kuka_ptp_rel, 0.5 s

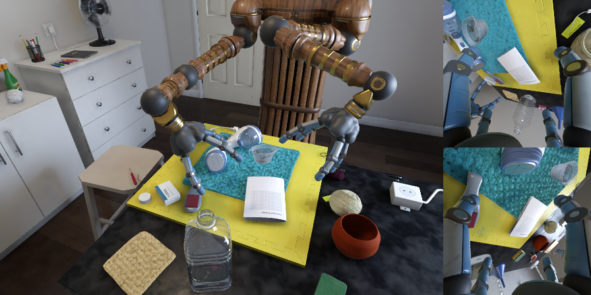R joints 21 75 -59 52 94 -99 -60, 841 -84 909, -20 54 -82, 6 84 54, 195, tips 0 -110 179, 109 0 179, 0 110 179, -109 0 178. L joints -39 104 99 109 -75 -101 -133, 712 207 944, 24 -52 -82, -34 74 -57, 195, tips 0 110 179, 110 0 179, 0 -109 179, -109 0 179. Torso joints 186. Camera 1476 240 1468, -75 -34 -57, -40 92 -3

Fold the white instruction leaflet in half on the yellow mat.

END
